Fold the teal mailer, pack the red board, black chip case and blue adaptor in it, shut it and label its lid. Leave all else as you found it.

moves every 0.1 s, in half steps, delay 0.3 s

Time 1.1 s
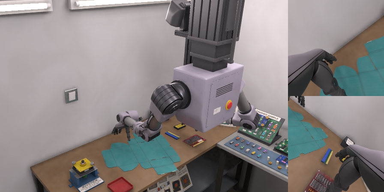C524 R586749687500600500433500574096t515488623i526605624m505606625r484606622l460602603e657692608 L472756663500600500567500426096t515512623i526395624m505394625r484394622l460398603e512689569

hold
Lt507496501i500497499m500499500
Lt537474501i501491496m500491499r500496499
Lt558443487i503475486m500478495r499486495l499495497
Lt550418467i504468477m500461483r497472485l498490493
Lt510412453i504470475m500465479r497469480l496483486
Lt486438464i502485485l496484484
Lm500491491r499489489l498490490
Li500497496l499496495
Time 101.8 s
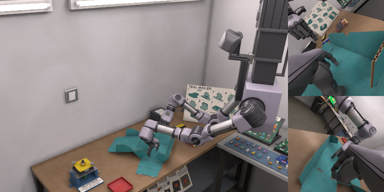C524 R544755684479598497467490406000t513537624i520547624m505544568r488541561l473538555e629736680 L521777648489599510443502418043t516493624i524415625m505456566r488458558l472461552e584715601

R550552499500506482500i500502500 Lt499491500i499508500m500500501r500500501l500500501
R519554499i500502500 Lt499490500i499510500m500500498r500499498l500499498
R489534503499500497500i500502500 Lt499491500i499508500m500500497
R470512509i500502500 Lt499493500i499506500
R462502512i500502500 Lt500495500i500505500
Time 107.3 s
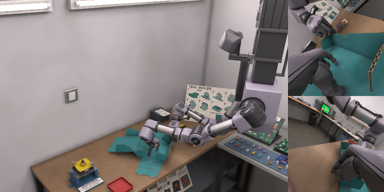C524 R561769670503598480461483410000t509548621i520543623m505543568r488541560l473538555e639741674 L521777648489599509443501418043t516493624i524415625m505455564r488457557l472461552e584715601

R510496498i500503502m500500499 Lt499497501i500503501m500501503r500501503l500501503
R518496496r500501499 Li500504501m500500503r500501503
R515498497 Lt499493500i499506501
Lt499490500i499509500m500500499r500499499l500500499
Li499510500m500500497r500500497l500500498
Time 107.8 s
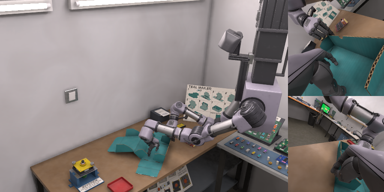C524 R558768671503598480461483410000t508545621i520544623m505544568r489540561l473538555e636740675 L521777648489599509443501418042t516492624i524415625m505457568r489459561l473461555e584715601

Li499510500r500500497
R509496514t498498500i500504501 Lt499491500i499509500m500500497r500499497l500499498
R516480547t500493501i501510503m500500502r500499502l500500501 Lt499492500i499508500m500500497r500499498l500499498
R517468579497498501500t500486502i501513503m500500505r500499505l500500503 Lm500499498
R507472594494498503500t500484502i502520505m500500506r500499505l500499504 Lt499494500i499508500
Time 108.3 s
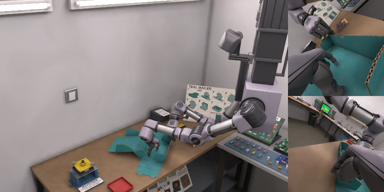C524 R559767671503598480461483410000t508545621i520544623m505544568r488541560l473538555e637740674 L521777648489599509443501418042t516492624i524415625m505456567r488459559l473461554e584715601

R495480599491496509500t502489501i501516502 Lt500494500i500506500m500500501l500500501
R487490602487496511500t503495501i501513501 Lt500495501i500504501m500500502r500500502
R479498595485496510500t504498501r500500501 Lt500496501m500501503l500501502
R471510593487496511500t503500501i500503499 Lt499497501i500503501m500500504r500501503l500501502
R464526581486496513500 Lt499496500r500501503l500501503
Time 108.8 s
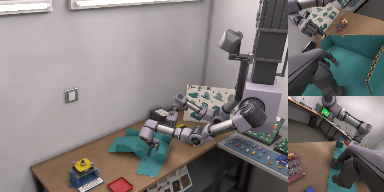C524 R559761694499597476464477410008t509529623i522561628m505543574r489540565l473537559e638737697 L521777648489599510443501418043t516493624i524415625m505456565r488458558l472461553e584715601

R464544547487496511500t502501500 Lt499492500i499508500r500501502l500500501
R464556521491496509500 Lt499490500i499510500m500500498r500499498l500499499
R478544507494496506500i500500499 Lt499491500i499508500m500500497r500500497
Rt501500500 Lt499492500i499507500r500499497l500499498
Lt499494500i499506500m500500498
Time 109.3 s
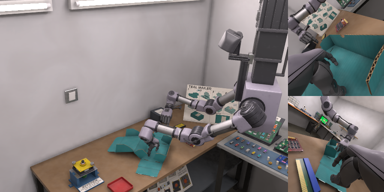C524 R550765713490593463470462412010t512529624i522565626m505543574r489540566l473537559e627723713 L521777648489599510443502418043t516493624i524415625m505456569r489459562l473462556e584715601

R505504498 Lt499495501i499505501m500501500r500500501
Rt501500500i500499500 Lt500496501i500503501m500500502l500501501
R505504498 Lt499497501m500500503r500501503l500501502
R505512498 Lt499496500m500500503r500501503l500501503
R504522500 Lt499492500i499508500m500500501r500500501l500500501
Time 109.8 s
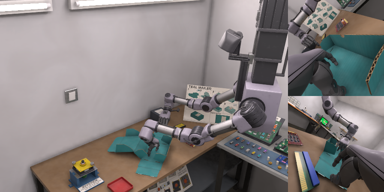C524 R546770714488591461473459413010t514529624i522565625m505543574r489540566l473537559e620717712 L521777648489599510443502418042t516493624i524415625m505456566r488459559l472460553e584715601

R504524500 Lt499490500i499510500m500500498r500499498l500500498
R504520500 Lt499491500i499509500m500500497
R504516500 Lt499493500i499508500m500500497r500499497
R504512500 Lt499494500i499506500l500499499
R502506492 Lt499495500i499505500r500501500
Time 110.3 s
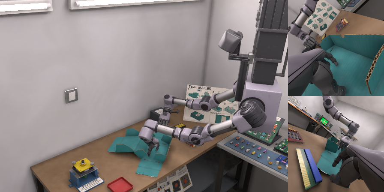C524 R546774714488591461473459413010t515529624i522564625m505543574r489540566l473537559e618716712 L521777648489599510443502418042t516492624i524415625m505456568r488459560l473461554e584715601

R500502479 Lt500496501i500504501m500500502r500501502l500500501
R501502478 Li500503501m500500503r500501503l500501502
R502502483 Lt499497501m500500504r500500503l500501503
R503496490 Lt499497500m500500503
R503492490t501502500 Lt499493500i499506500
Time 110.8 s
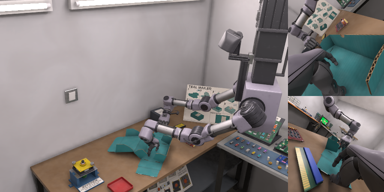C524 R545776711488591461473459413010t515529624i522564625m505543574r489540566l473537559e617716711 L521777648489599510443502418043t516493624i524415625m505456567r488459560l473461553e584715601

R504484493t501504500 Lt499492500i499507500m500500499r500500499l500500499
R504478493t501506500 Lt499493500i499506500m500500497r500500498
R503474490t501508499 Lt499495501i499505501
R501472485t501509499 Lt499496501i500503501m500500499
R501470478t501510498 Lm500500501r500500501l500500501
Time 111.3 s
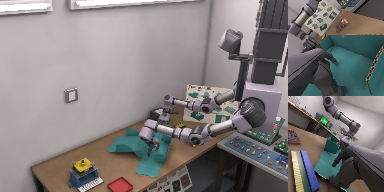C524 R545772710488592462473460413015t514524625i522564625m505543574r489540566l473537559e620719710 L521777648489599510443502418043t516493624i524415625m505456569r489459561l473462555e584715601

R498472474t501511498 Lm500500502r500500502
R496476469t502512498 Lt499493500i499505500
R495480466t502513497 Lt499490500i499507500m500500499r500500499l500500499
R496486469t502513497 Lm500500497r500500497l500499498
R500494470t501513497 Lt499491500
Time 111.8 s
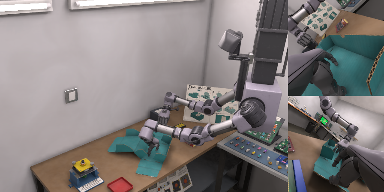C524 R544764706489592462472461412015t514524625i522564625m505543574r489540566l473537559e623722709 L521777648489599510443502418043t516494624i524416625m505456569r489459561l473462556e584715601

R502502479 Lt499493500i499506500r500499498l500499498
R505506491 Lt499494501i499505501r500499500l500500499
R511506517t500501500 Lt499496501i499504501m500500501r500500501l500501501
R519506546t500496501 Li500503501m500500502r500501502l500501502
R520512560t499492502 Li499504500m500500503r500501503l500501503
